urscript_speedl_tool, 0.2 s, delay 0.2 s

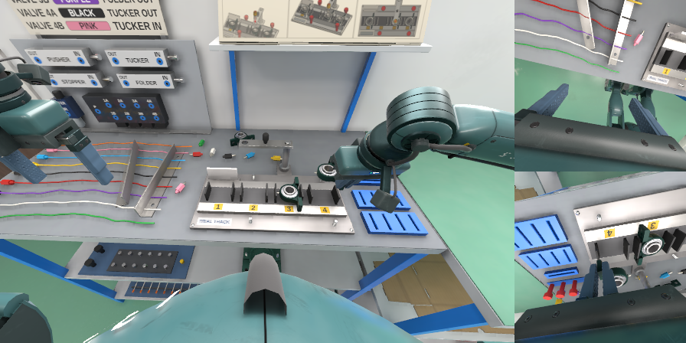R 199 308 279, -1 94 35, -100 0 -3, 9. L -317 218 214, 0 100 0, 100 0 -3, 110. Base. Head 2 44. Camera 406, 0 70 72, 100 0 0

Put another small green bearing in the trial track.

speedl(in_tool([0.022, 0.004, 0.020, 0.00, 0.00, 0.00]), a=5) # right
rq_move(255) # right
speedl(in_tool([0.000, 0.000, 0.000, 0.00, 0.00, 0.00]), a=5) # left
rq_move(0) # left
set_base([0.000, 0.000, 0.00])
set_head([0.00, 0.00])
